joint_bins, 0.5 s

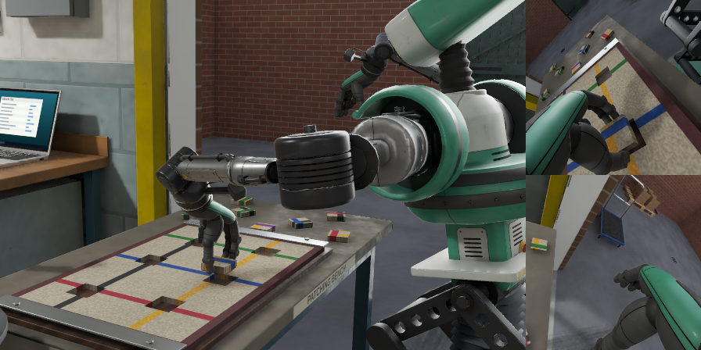R joints 108 73 -69 111 -110 93 -128, 522 -342 1076, 2 -1 -100, 95 -33 2, 96, tips 15 -12 123, 21 106 124, 4 106 125, -13 107 122, -28 104 102. L joints 95 103 -93 118 123 -65 -73, 360 345 858, 2 -2 -100, -23 97 -2, 47, tips 15 -15 124, 24 -77 126, 7 -77 126, -10 -41 64, -21 -39 58. Torso joints 190. Base. Camera -411 1124 1248, 64 -74 -20, -76 -65 2

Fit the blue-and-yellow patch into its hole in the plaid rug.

128 128 128 128 128 128 128 255 128 128 128 128 128 128 128 128 128 128 128 128 128 128 128 126 129 126 129 127 132 127 119 128 128 128 128 128 128 128 128 128 128 128 128 128 128 128 128 128 128 128
